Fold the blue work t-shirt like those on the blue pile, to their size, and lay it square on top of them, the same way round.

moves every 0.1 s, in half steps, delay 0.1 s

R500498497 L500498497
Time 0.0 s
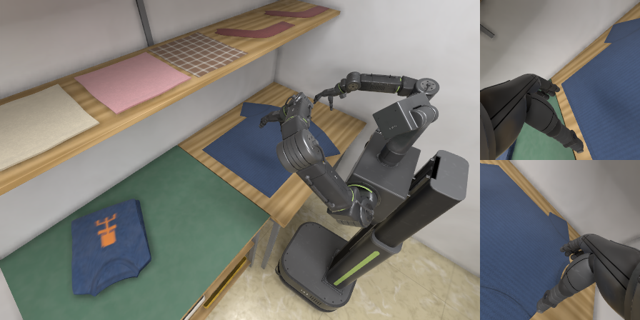C549 R621686516500600500421500561081t513490603i518589604m503590605r489590602l476588586e710637476 L541665443500600500579500439080t513510603i518411604m503410605r489410602l476412586e542609355

L492500488500498500500
L478500471500492500500
L463502455501488501500
L451502441501484501500
L442502433501482501500
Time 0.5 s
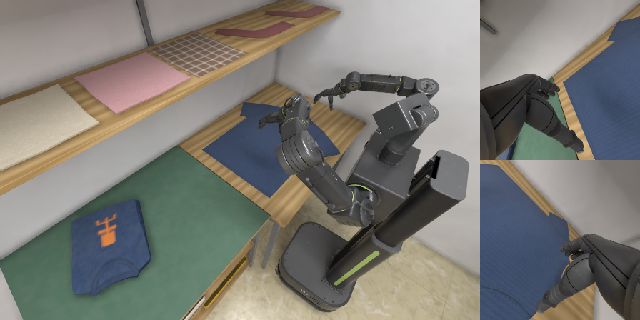C549 R621686516500600500421500561081t513490603i518589604m503590605r489590602l476588586e710637476 L539665440500600500581500442080t513510603i518411604m503410605r489410602l476412586e541609352

L437502426499480501500e486506438
L432504421499478501500e487508434
L427504417499478501500e489512430
L424504411500476503500e487518426
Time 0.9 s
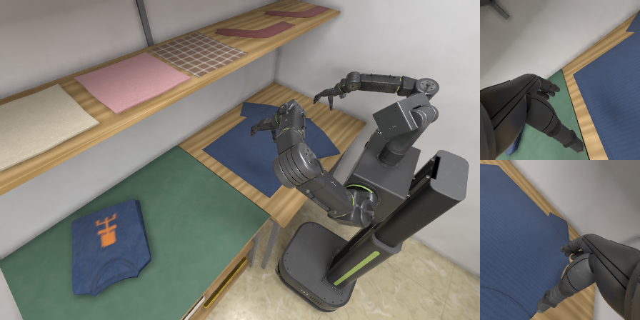C549 R621685516500600500421500561081t513490603i518589604m503590605r489590602l476588586e710637476 L529666429499600500587501450080t513510603i518411604m503410605r489410602l476412586e538611342

L420504407500474503500e487522423
L415504403500474503500e488526421
L411504399500472503500e490530423
L409506395500472503500e492534422
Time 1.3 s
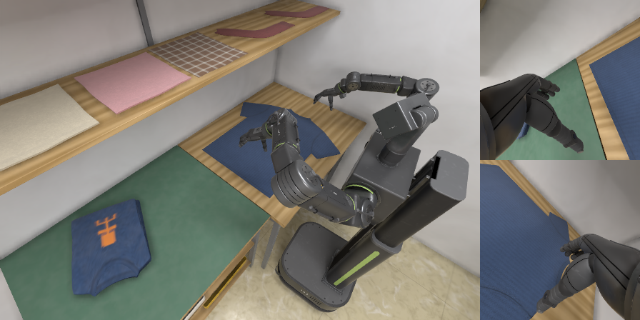C549 R621685516500600500421500561081t513490603i518589604m503590605r489590602l476588586e710637476 L517667415498600500593502462080t513510603i518411604m503410605r489410602l476412586e537614330

L406506392499470504500
L405506391497470503500
L403506389497470503500
L402506388500468503500e500544435
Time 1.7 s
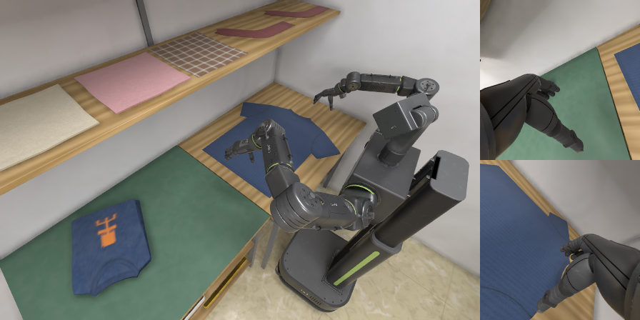C549 R621685516500600500421500561081t513490603i518589604m503590605r489590602l476588586e710637476 L503668399497600500597503477080t513510603i518411604m503410605r489410602l476412586e535620317

L400506387500468503500e502542439
L402506388499468504500e503540446
L402506388499468504500e502540453
L402506388499468504500e501540460
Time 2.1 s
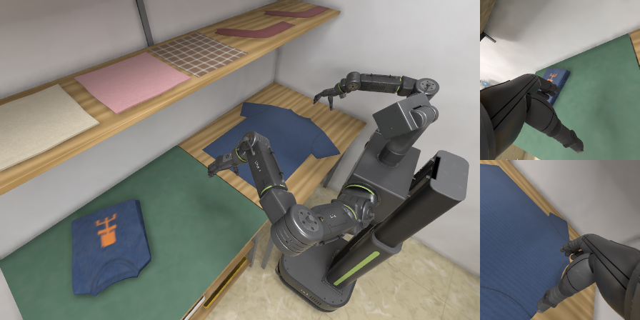C549 R621685516500600500421500561081t513490603i518589604m503590605r489590602l476588586e710637476 L488669382496600500600504493080t513510603i518411604m503410605r489410602l476412586e536627307

L403504389499470504500e501536466
L405504391499470504500e497538473
L406504392499470504500
L408506393499470504500
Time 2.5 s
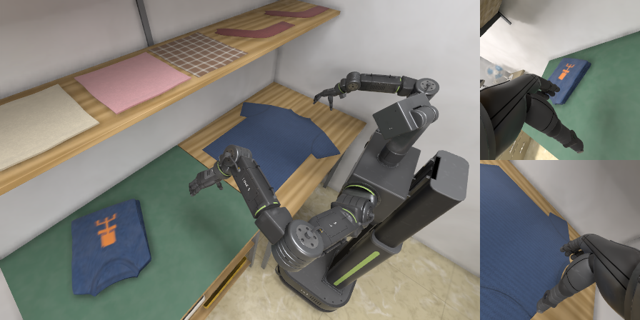C549 R621685516500600500421500561081t513490603i518589604m503590605r489590602l476588586e710637476 L473670365495600499599505510080t513510603i518411604m503410605r489410602l476412586e536633301

L409506398499472504500
L414504402499472504500e489526500
L417504404500474503500
L423502410499474504500
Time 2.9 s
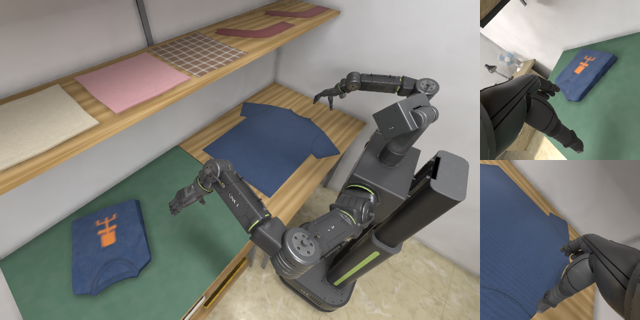C549 R621685516500600500421500561081t513490603i518589604m503590605r489590602l476588586e710637476 L458671348494600498597506525080t513510603i518411604m503410605r489410602l476412586e535638299

L426502415499476504500
L430502422499478504500
L435500426499480504500
L442500433499480504500
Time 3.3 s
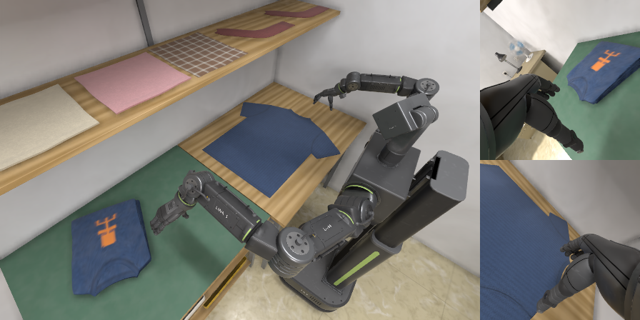C549 R621685516500600500421500561081t513490603i518589604m503590605r489590602l476588586e710637476 L447672335494600497593507537080t513510603i518411604m503410605r489410602l476412586e533640301

L448500438499482504500
L460500455
L476498473499492501500
hold
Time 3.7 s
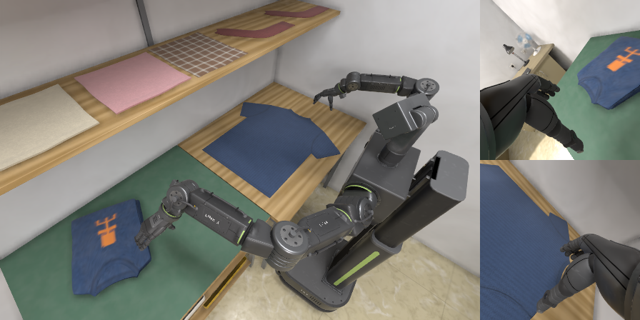C549 R621685516500600500421500561081t513490603i518589604m503590605r489590602l476588586e710637476 L438672325493600496588508546080t513510603i518411604m503410605r489410602l476412586e531640305

hold
hold
L501498499
hold
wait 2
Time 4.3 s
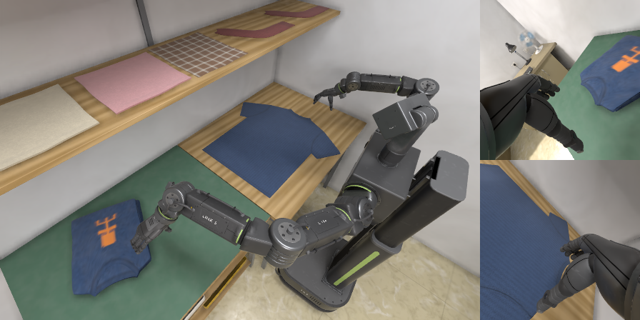C549 R621685516500600500421500561081t513490603i518589604m503590605r489590602l476588586e710637476 L436672323493600496588509547080t513510603i518411604m503410605r489410602l476412586e530640306

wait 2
L520506513500504500500
L538516530500508500500
L559526548500514500500
L572534561501518499500
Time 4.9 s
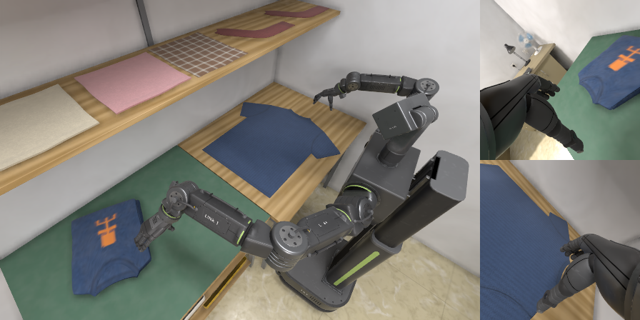C549 R621685516500600500421500561081t513490603i518589604m503590605r489590602l476588586e710637476 L439674326492600496589509545080t513510603i518411604m503410605r489410602l476412586e531641304

L582540570501520499500
L588542576503520497500
L590544577503520497500
L587542574503520497500
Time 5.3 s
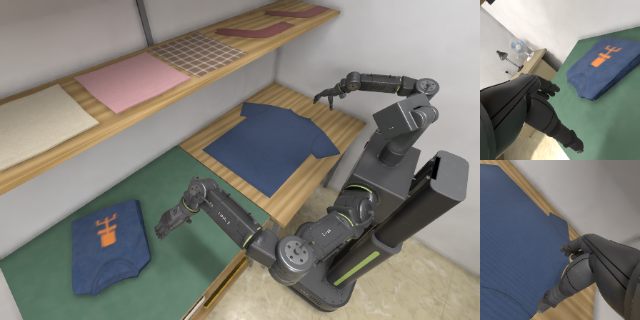C549 R621685516500600500421500561081t513490603i518589604m503590605r489590602l476588586e710638476 L451680337492600497593509536080t513510603i518411604m503410605r489410602l476412586e534645297

L578538566501520499500e509512484
L567532557501516499500
L547522538501512499500
hold
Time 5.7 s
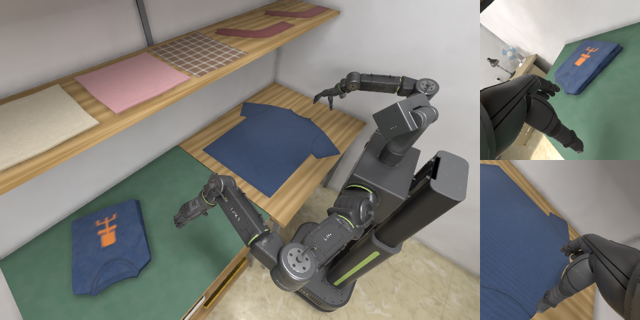C549 R621685516500600500421500561081t513490603i518589604m503590605r489590602l476588586e710638476 L463686347492600498596509527080t513510603i518411604m503410605r489410602l476412586e535648294

hold
L504502501
L503500500
hold
L504500498t500499500i500501500r500501500
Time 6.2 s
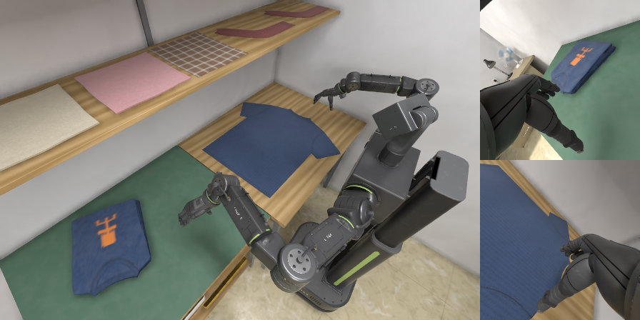C549 R621685516500600500421500561081t513490603i518589604m503590605r489590602l476588586e710638476 L465687349493600498597508525080t513510603i518411604m503410605r489410602l476412586e536649294

L510504495500506500500m500501500
L518510492500514500500m500501500r500501500l500501501
L525514488500522500500
L532518483500526500500t500499501i500501501m500502500r500502500
L536520482500528500500
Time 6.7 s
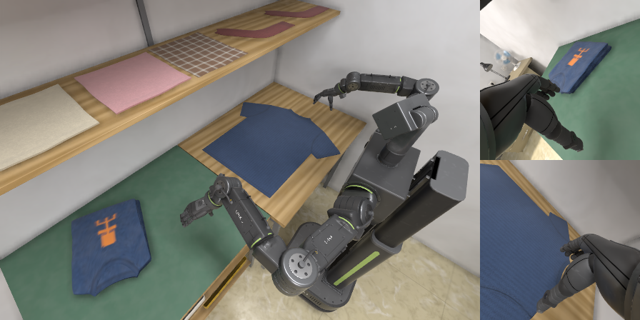C549 R621685516500600500421500561081t513490603i518589604m503590605r489590602l476588586e710638476 L467688348493600499598508520080t513509603i518412604m503411605r490411602l476413586e537651291

L540524480501530499500t500498501i500502501m500503500r500502500l500501501
L543526480501534499500
L544528478500536500500t500498500i500502500m500502500r500502500e542562457
L547528478500538500500t500496501i500502501l500501501e549552455
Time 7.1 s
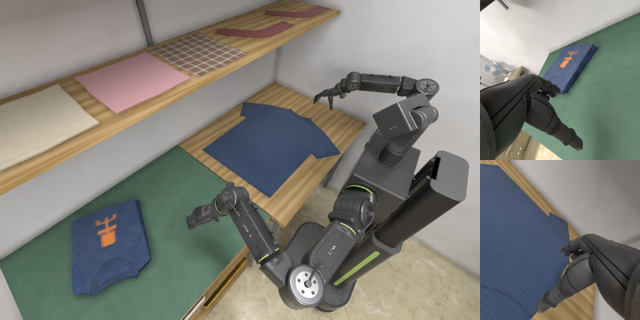C549 R621685516500600500421500561081t513490603i518589604m503590605r489590602l476588586e710638476 L472692346493600500600507504080t513508604i518414605m503414605r490413602l476414587e542661284

L548530474499538499500t500489502i500506501m500504500r500503500l500502501e554544460
L551532471499540499500t500497500i500501500m500501500r500502500e558544461
L553530472500542500500t500492501i500504501m500502500r500503500l500502501e563544461
L555534472500544500500t500503499i500499499m500501500l500499500e566546463
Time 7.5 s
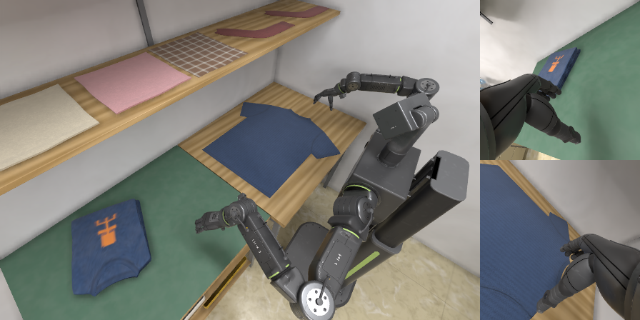C549 R621685516500600500421500561081t513490603i518589604m503590605r489590602l476588586e710637476 L480697343493600501598507483070t513500606i518419606m503417605r490416602l476416588e550669278

L555534472500546500500t500498500i500502500m500503500r500503500l500502501e568546467
L557534471499546499500t500488500i500506500m500505500e567546472
L557534471500546500500t500500499i500502499m500503500r500502500l500503501
L558536472501546499500t500498500i500502500m500502500
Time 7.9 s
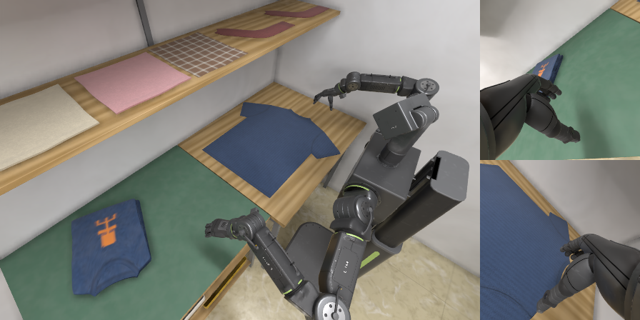C549 R621685516500600500421500561081t513490603i518589604m503590605r489590602l476588586e710638476 L488702338493600502591507459065t513497605i518420606m503419605r490419602l477419589e561677273

L558536472501546499500t500493499i500505500m500505500r500503500l500501501
L558536472500548497500t500503499i500501500m500502500r500502500
L557536471499548499500t500503499m500502500r500502500l499500500e559528489
L557536471499548499500i500499499r500502500l500501500e556530492
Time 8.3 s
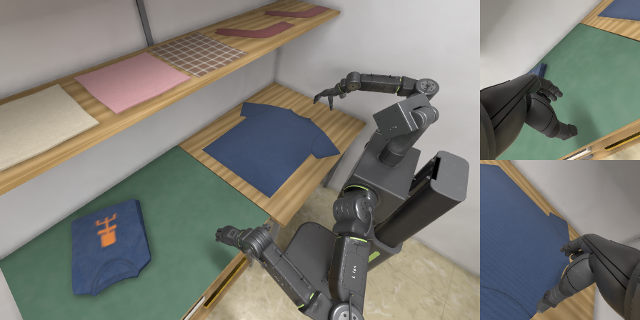C549 R621685516500600500421500561081t513490603i518589604m503590605r489590602l476588586e710638476 L497708334494600504578507438054t513491605i518425606m503424605r490422602l477422590e572682270

L555536472500546500500t500501500i500501500m500502500r500503500l500502501
L555536472501546499500
L554534474500544497500t500498500i500502500m500502500r500503500l500502501
L554534474500544497500t500495500i500503500
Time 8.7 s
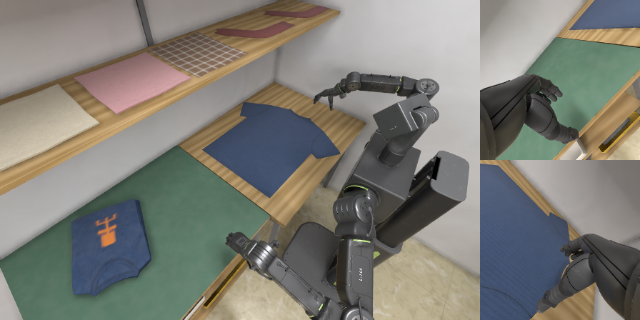C549 R621685516500600500421500561081t513490603i518589604m503590605r489590602l476588586e710638476 L506714330496600505560507420059t513497604i518425605m503425605r490424602l476423591e581687269

L551532477499542499500t500498500i500501500m500502500r500502500e536488490
L550532475500540500500t500496500i500502500l500502500e531476490
L547530478500538500500t500490500i500505500m500504500r500502500e528468488
L544528478500536500500t500498500i500501500m500501500e525476490
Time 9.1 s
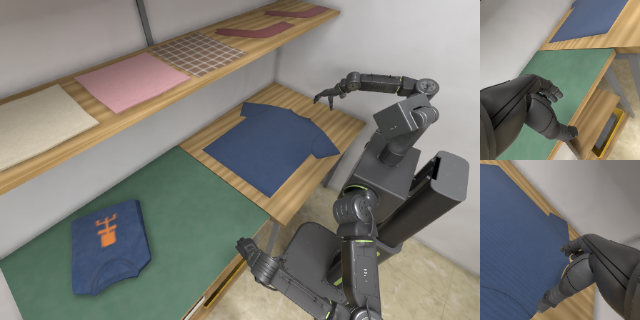C549 R621685516500600500421500561081t513490603i518589604m503590605r489590602l476588586e710638476 L514719327497600505540506408054t513493604i518427605m503427605r490426602l477425592e587686267

L542526478499536499500t500494500i500503500m500503500r500502500l500501500e519476491
L540524480499534499500t500504500i500499500m500501500e514470491
L536524482500530497500t500503500i500501500r500502500l500502500e508466491
L533522484500526497500m500501500e508466491
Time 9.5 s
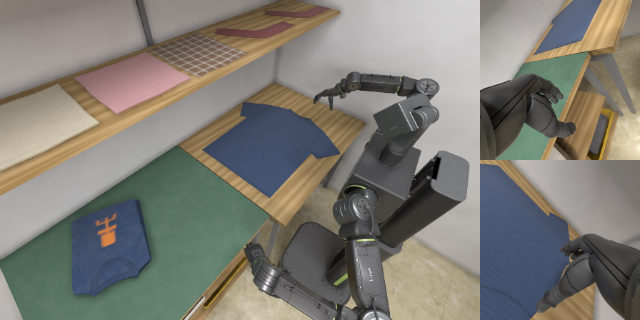C549 R621685516500600500421500561081t513490603i518589604m503590605r489590602l476588586e710638476 L521723323498600505521506402045t513488605i518430605m504430605r490428602l477427592e590682266

L529518486501524499500t500501500e505474494
L521512489
L511506494500510500500
hold
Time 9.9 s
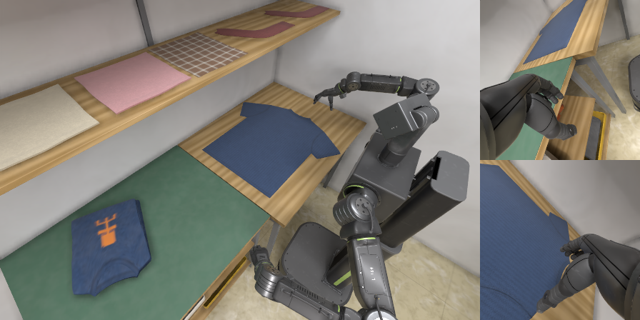C549 R621685516500600500421500561081t513490603i518589604m503590605r489590602l476588586e710638476 L526726321500600506508506400048t513491605i518430605m504430605r490430602l477429592e592678265

hold
hold
R504510496t500501500i500499500r500499500 L485500516500496500500
R508520491500498500500i500499500l500499501 L469498537499492499500
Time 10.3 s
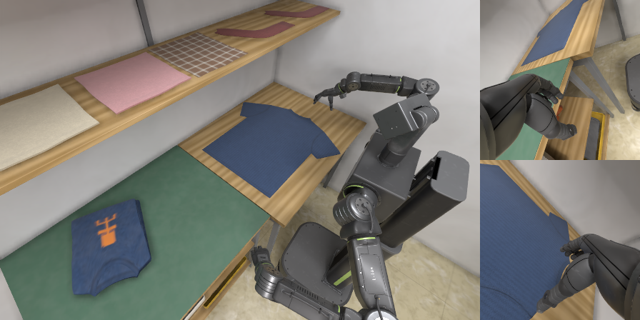C549 R621685516500600500421500561081t513490603i518589604m503590605r489590602l476588586e710638476 L527727321500600506506506400048t513491605i518430605m504430605r490430602l477429592e592678265

R509530487t500506502i500497501m500498500r500499500 L454496556497486500500
R511536485500496500500t500501501i500499501m500497500r500498500l500498501 L449496570497484500500
R512540484500496500500 L448496583499482501500
R515546481500496500500t500501500i500498500m500498500r500498500 L453496593500480500500e414486519
